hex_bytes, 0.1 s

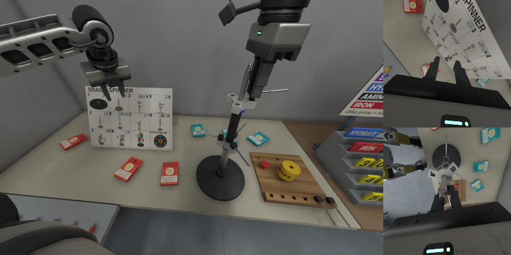R 145 124 282, 0 100 -1, 0 1 100, 15. L -270 203 421, -27 91 32, 77 0 64, 36. Base. Head 20 40. Camera 505, 0 64 77, 100 0 0

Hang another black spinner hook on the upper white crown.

8027FF820800800800FF6800800800800800800AC8800800800800800
